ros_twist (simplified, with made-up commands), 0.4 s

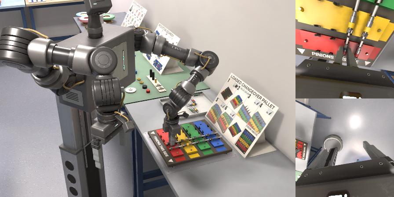R 452 -446 462, 0 0 -100, 0 -100 0, 110. L 333 184 55, 0 0 -100, 78 -63 0, 13. Base. Camera 977 -1086 1107, -46 74 -49, 85 52 -1

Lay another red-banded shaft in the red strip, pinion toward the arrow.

right_twist: {linear: {x: 0.000, y: 0.000, z: 0.000}, angular: {x: 0.00, y: 0.00, z: 0.00}}
right_gripper: {position: 0.110}
left_twist: {linear: {x: 0.001, y: 0.000, z: -0.003}, angular: {x: 0.00, y: 0.00, z: 0.00}}
left_gripper: {position: 0.024}
cmd_vel: {linear: {x: 0.000, y: 0.000}, angular: {z: 0.000}}
